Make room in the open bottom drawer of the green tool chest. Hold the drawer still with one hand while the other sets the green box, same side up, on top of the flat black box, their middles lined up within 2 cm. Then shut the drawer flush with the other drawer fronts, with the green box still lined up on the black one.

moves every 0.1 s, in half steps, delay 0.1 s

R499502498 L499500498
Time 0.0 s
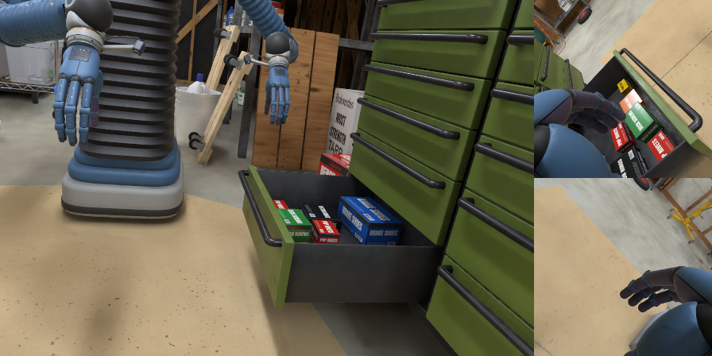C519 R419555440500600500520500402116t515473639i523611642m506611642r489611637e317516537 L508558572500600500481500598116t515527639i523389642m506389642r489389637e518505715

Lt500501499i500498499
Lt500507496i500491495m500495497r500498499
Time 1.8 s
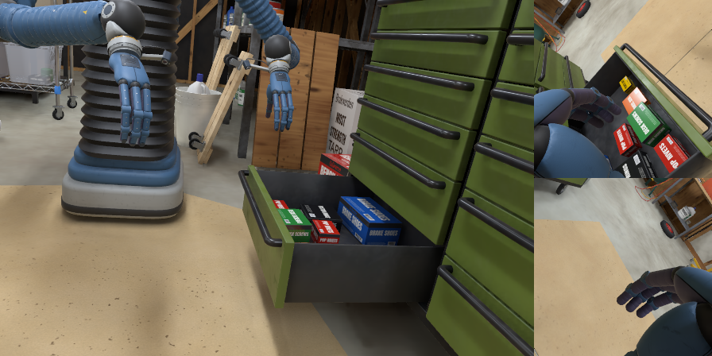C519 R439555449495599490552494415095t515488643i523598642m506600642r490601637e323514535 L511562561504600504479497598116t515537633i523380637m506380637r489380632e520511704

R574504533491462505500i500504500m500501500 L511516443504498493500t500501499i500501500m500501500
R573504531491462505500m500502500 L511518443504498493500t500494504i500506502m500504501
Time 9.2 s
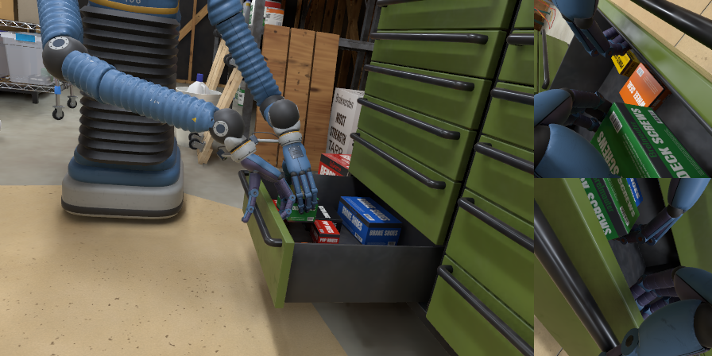C519 R509604478509591460598499520067t515500645i523581642m506582642r489582637e369533528 L533604519523595519471488595113t515523640i523396642m506395642r489396638e513564652

hold
L509498510500502500500
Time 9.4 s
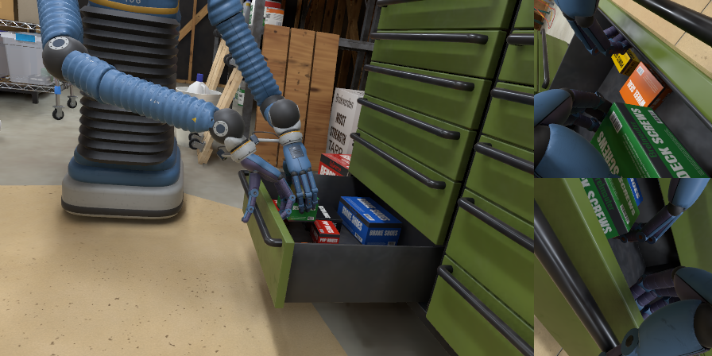C519 R509604478509591460598499520067t515500645i523581642m506582642r489582637e369533528 L533604519523595519471488595113t515523640i523396642m506395642r489396638e513564652

L524498526500504500500
L543498550500506500500
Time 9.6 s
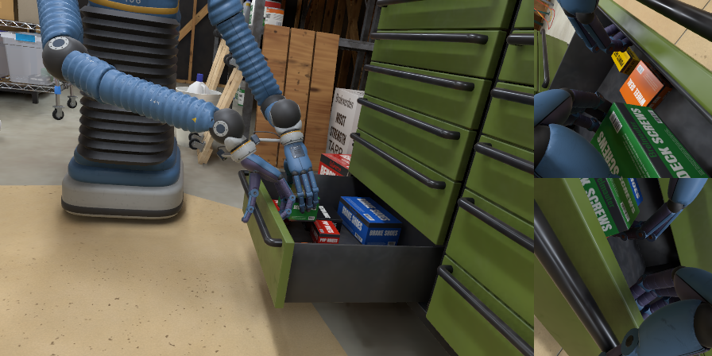C519 R509604478509591460598499520067t515499645i523581642m506582642r489582637e369533528 L534604520523595519472488595113t515523640i523396642m506395642r489396638e514564653

L559498568500510500500
L569496580501512498500
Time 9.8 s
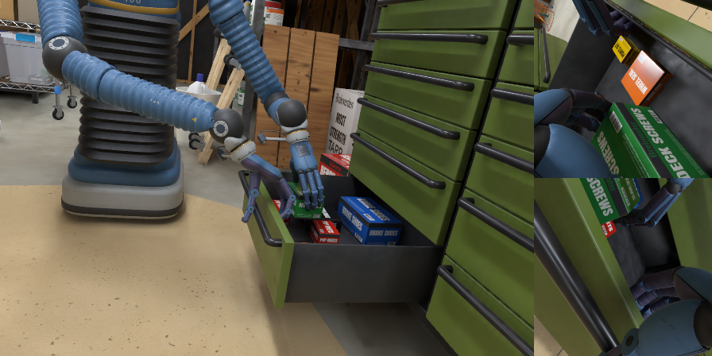C519 R509604478509591460598499520067t515499645i523581642m506582642r489582637e369533528 L539604526524595518474488596113t515523640i523396642m506395642r489396638e517561658

L569498582501510498500
L557504569500508500500
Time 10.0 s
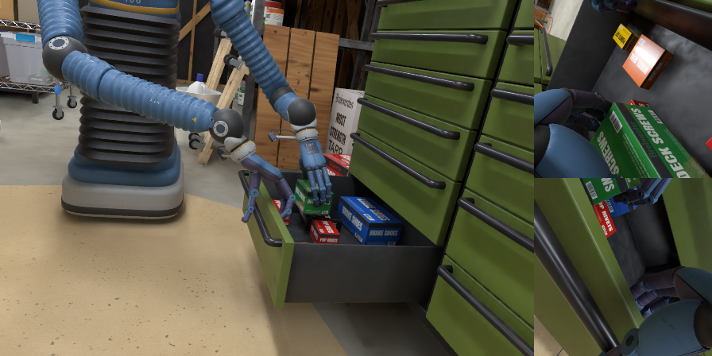C519 R509604478509591460598499520067t515500645i523581642m506582642r489582637e369533528 L547604535525595517478488597113t515523640i523396642m506395642r489396638e521556667

L543510550500506500500
Rt500520502m500490498 L525518530502504499500
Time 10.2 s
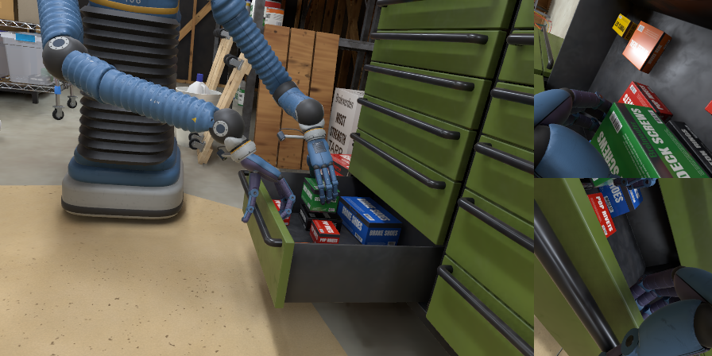C519 R509604478509591460598499520067t515500645i523581642m506582642r489582637e369533528 L552604541526595516481489597113t515523640i523396642m506396642r489396638e524551675

L512526513
R497504497 L503528503
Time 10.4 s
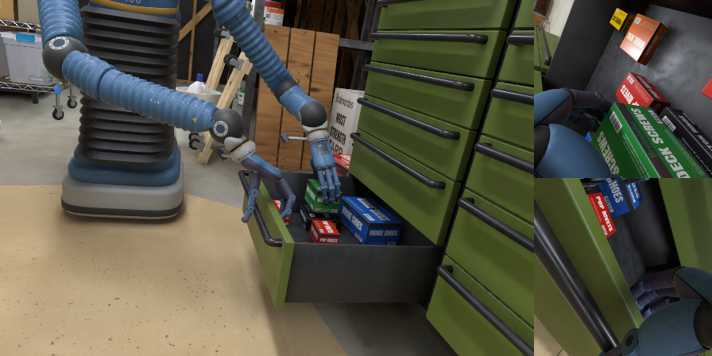C519 R509604478509591460598499520067t515499645i523581642m506582642r489582637e369533528 L555607545526595516482488598113t515523640i523396642m506396642r489396638e525549679

L500524500t499470507r501504500
L498514501
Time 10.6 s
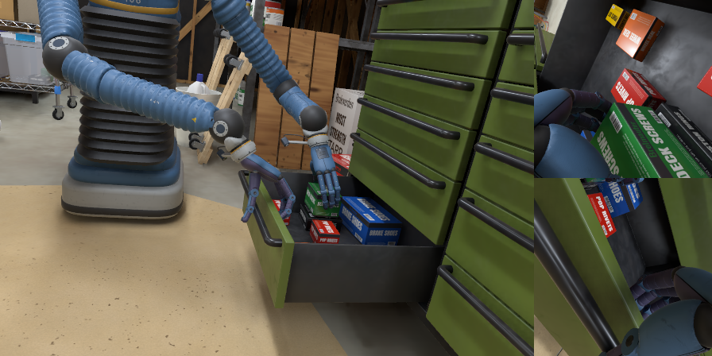C519 R509604478509591460598499520068t515498645i523581642m506582642r489582637e369533528 L555610545526595517482488598113t515523640i523396642m506396642r489396638e525549679

R499504498
R499504498
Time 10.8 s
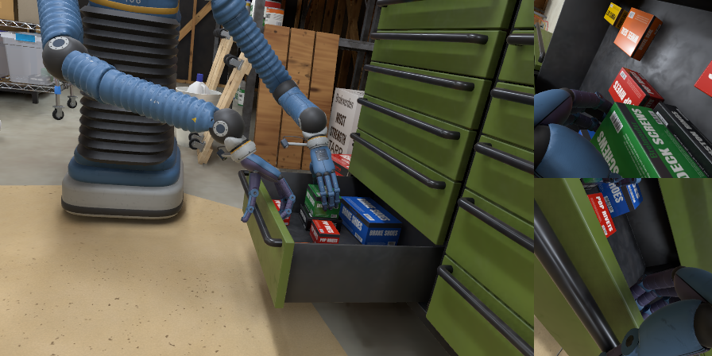C519 R509604478509591460598499520068t515498645i523581642m506582642r489582637e369533528 L555611545526595517482488598114t514524640i523396642m506396642r490396638e524550679

hold
L500502500
L502504499t501485505i500511501m500506500r500502500
L502502499t501500500i500501500m500501500r500501500
Lt500500499i500499500m500499500r500499500
L500500500t500499500m500499500
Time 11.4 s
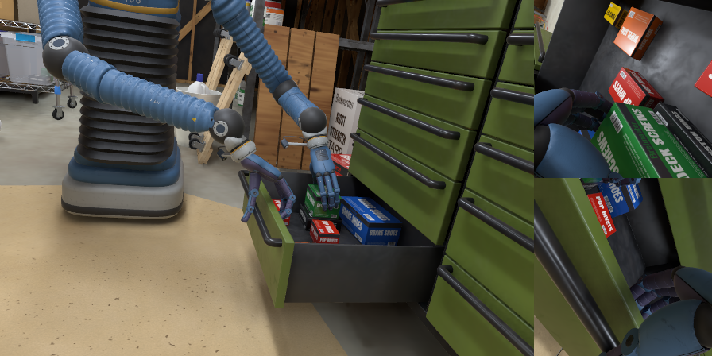C519 R509604478509591460598499520068t515498644i523581642m506582642r489582637e369533528 L555611545526595517482488598116t514527639i523396642m506395642r490396637e524550679

Lt499500500i500499500m500499500r500498500
Lt500502499i500499500m500499500r500498500
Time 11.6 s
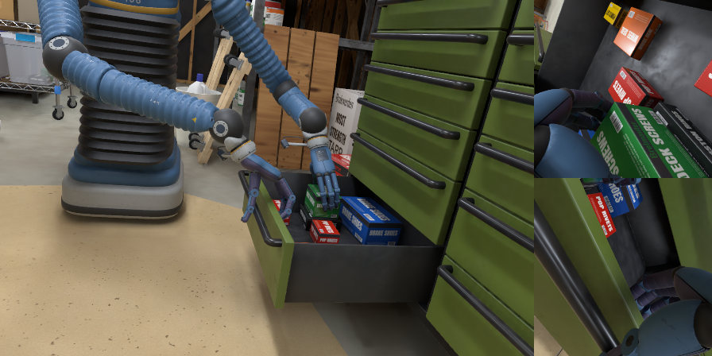C519 R509604478509591460598499520068t515498644i523581642m506582642r489582637e369533528 L555611545526595517482488598116t514526639i523394642m506394642r490395637e524550679

Rt501520503i498483497r501495500 Lt500505497i500495500m500495500r500495500
Lt501506497i500491499m500492499r500491498
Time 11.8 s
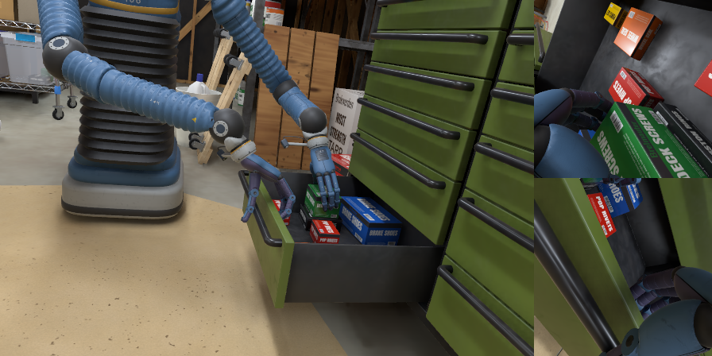C519 R509604478509591460598499520068t515498644i523581642m506582642r489582637e369533528 L555611545526595517482488598116t514527638i523394642m506393642r490394637e524550679

Lt501505498i500493499
Lt501502500
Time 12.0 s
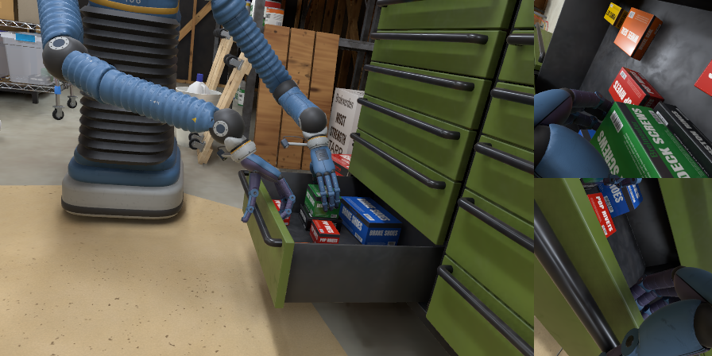C519 R509604478509591460598499520067t515499645i522581642m506582642r490582638e369533528 L555611545526595517482488598116t514530636i523389642m506389642r490389637e524550679

Lm500499499
L498500499t501501499
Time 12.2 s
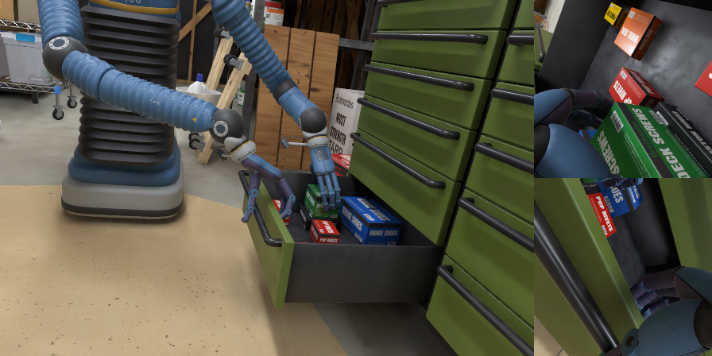C519 R509604478509591460598499520067t515500645i522581642m506582642r490582638e369533528 L555611545526595516482488598116t514531637i523386641m506386641r490385636e524550679

Lt501502498
Lt501503498
